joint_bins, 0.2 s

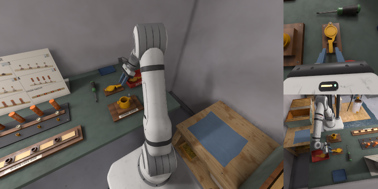R joints 20 31 97 36 71 52, 582 -63 46, 0 59 -80, 100 -1 -1, 30. Torso joints 390. Camera -7 107 562, 59 -33 -73, -49 -87 0

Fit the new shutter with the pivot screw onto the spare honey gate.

125 130 131 130 123 126 69 128
